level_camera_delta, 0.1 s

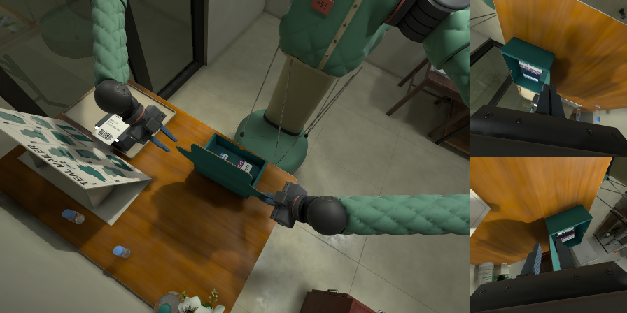R -128 674 375, 63 75 -21, 49 -17 86, 30. L 171 672 208, -50 76 41, -45 18 -88, 2. Base. Camera 1565, 11 89 45, 99 -12 0

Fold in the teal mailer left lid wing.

R498501496 L499501498500500500498 B499500500
